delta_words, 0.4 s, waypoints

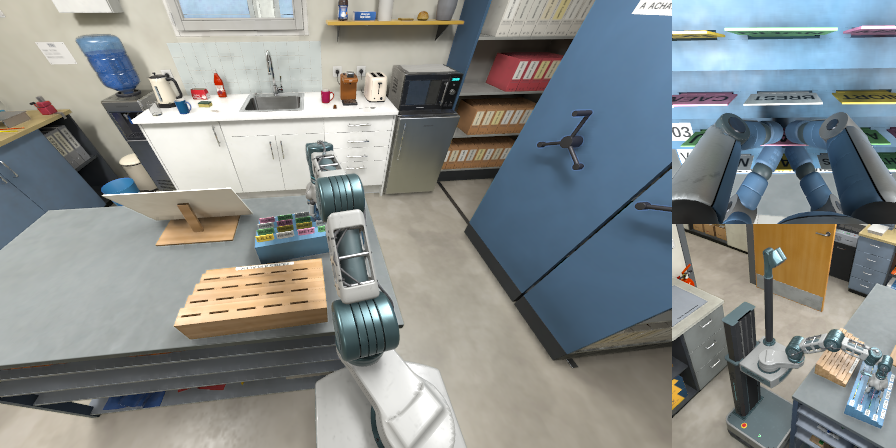R -58 607 675, 0 100 1, -84 -1 54, 11, tips 0 -15 157, 15 0 157, 0 15 157, -15 0 157. Base. Camera 703, 0 70 71, 100 0 0

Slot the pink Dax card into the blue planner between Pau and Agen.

R right 13 up 57 near 10 open 46t500476500i523500500m500524500r476500500 B500500500
